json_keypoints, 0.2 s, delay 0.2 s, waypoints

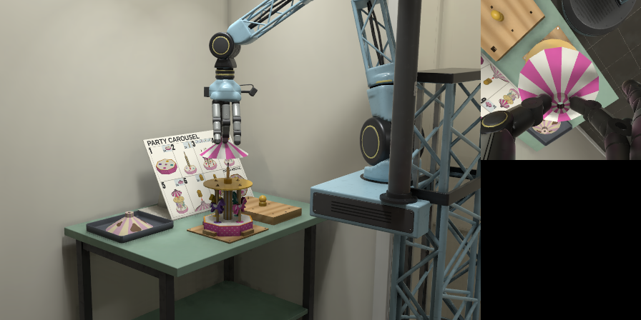R 572 108 318, -2 4 -100, -71 70 4, 23, tips 0 -25 175, 30 95 176, 0 21 177, -30 105 173. Camera -664 1568 618, 61 -76 -19, -78 -63 1
{"arm": {"points": [574.8, 103.4, 437.5, 587.5, 92.7, 316.8, 557.2, 122.6, 318.5], "thumb": [0.0, -24.5, 175.4], "index": [30.3, 95.0, 176.3], "middle": [0.0, 21.4, 177.5], "ring": [-30.3, 104.5, 172.5]}}

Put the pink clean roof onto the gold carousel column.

{"arm": {"points": [575.5, 86.3, 372.2, 582.6, 79.6, 251.8, 562.5, 99.3, 252.8], "thumb": [0.0, -16.7, 173.3], "index": [30.3, 94.9, 176.4], "middle": [0.0, 8.1, 173.3], "ring": [-30.3, 108.4, 169.7]}}
